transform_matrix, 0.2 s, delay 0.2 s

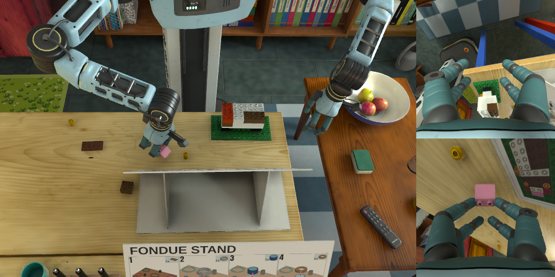R 397 -213 53, -15 -14 -98, 69 -72 0, 27, tips 19 -22 130, 19 21 131, -19 11 128, -19 -11 128. L 427 264 81, -9 -19 -98, 91 -42 0, 55, tips 18 35 131, 19 -36 131, -19 -36 131, -19 35 131. Base. Camera 1024 -238 1001, -54 16 -83, 23 97 4
right matrix: 0.706 0.693 -0.148 0.397 0.678 -0.721 -0.142 -0.213 -0.205 0.000 -0.979 0.053; gripper: 0.027; thumb: 0.019 -0.022 0.130; index: 0.019 0.021 0.131; middle: -0.019 0.011 0.128; ring: -0.019 -0.011 0.128
left matrix: 0.412 0.907 -0.088 0.427 0.887 -0.422 -0.187 0.264 -0.206 -0.001 -0.979 0.081; gripper: 0.055; thumb: 0.018 0.035 0.131; index: 0.019 -0.036 0.131; middle: -0.019 -0.036 0.131; ring: -0.019 0.035 0.131
base: 0.000 0.000 0.000

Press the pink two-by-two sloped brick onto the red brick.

right matrix: -0.018 1.000 0.004 0.387 0.977 0.019 -0.210 -0.163 -0.211 0.001 -0.978 0.095; gripper: 0.012; thumb: 0.019 -0.016 0.129; index: 0.019 0.011 0.128; middle: -0.019 0.012 0.128; ring: -0.019 -0.012 0.128
left matrix: 0.412 0.907 -0.088 0.427 0.887 -0.422 -0.188 0.264 -0.207 0.000 -0.978 0.081; gripper: 0.056; thumb: 0.018 0.036 0.131; ring: -0.019 0.036 0.131
